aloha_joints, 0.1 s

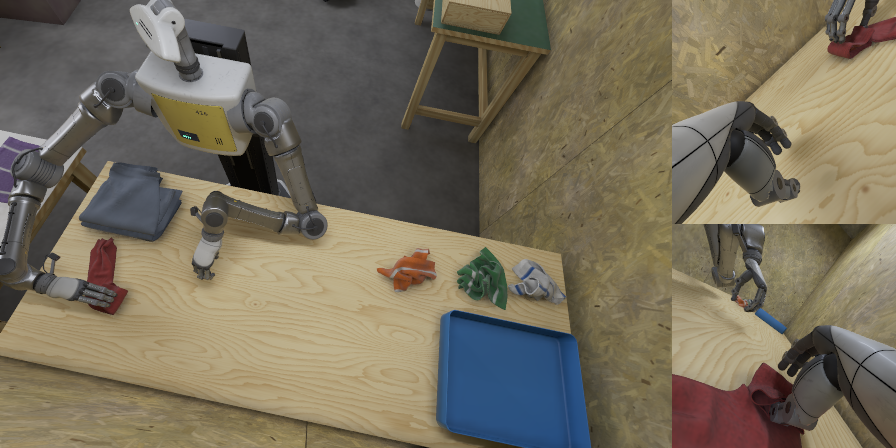R joints 45 50 -41 70 136 -67 -85, 664 -212 34, 4 57 -82, 5 82 57, 46, tips 14 23 133, 25 85 135, 6 85 135, -12 85 132. L joints 30 33 -50 137 16 -102 59, 499 98 71, 0 0 -100, -98 21 0, 43, tips 14 -21 134, 25 -80 135, 6 -81 135, -11 -81 131. Torso joints 690. Base. Camera 766 506 1150, -43 -1 -90, -17 98 8
[0.524, 0.578, -0.873, 2.399, 0.277, -1.780, 1.034, 0.42, 0.014, -0.021, 0.134, 0.025, -0.080, 0.135, 0.006, -0.081, 0.135, -0.011, -0.081, 0.131, 0.783, 0.866, -0.713, 1.221, 2.375, -1.164, -1.486, 0.44, 0.014, 0.023, 0.133, 0.025, 0.085, 0.135, 0.006, 0.085, 0.135, -0.012, 0.085, 0.132, 0.690, 0.000, 0.000, 0.000]

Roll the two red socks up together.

[0.525, 0.578, -0.872, 2.398, 0.278, -1.781, 1.034, 0.42, 0.014, -0.021, 0.134, 0.025, -0.080, 0.135, 0.006, -0.080, 0.135, -0.011, -0.081, 0.131, 0.839, 0.921, -0.818, 1.301, 2.300, -1.096, -1.393, 0.59, 0.011, 0.007, 0.134, 0.025, 0.085, 0.135, 0.006, 0.085, 0.135, -0.012, 0.085, 0.132, 0.690, 0.000, 0.000, 0.000]
